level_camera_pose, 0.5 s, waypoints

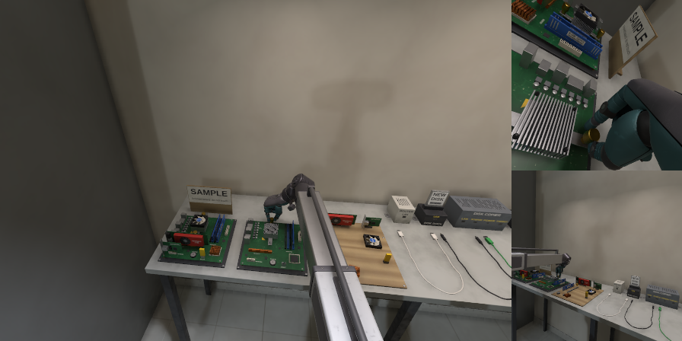R 71 736 808, -1 100 0, -92 -1 40, 0, tips 7 37 123, 24 58 122, 6 36 81, -8 30 74, -17 31 64. Base. Camera 782, 0 52 85, 100 0 0
R518684452499600500408499540000t500500500i500500500m500500500r500500500l500500500 B500500500

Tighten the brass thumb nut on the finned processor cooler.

Rt515518491i496484494m500499499
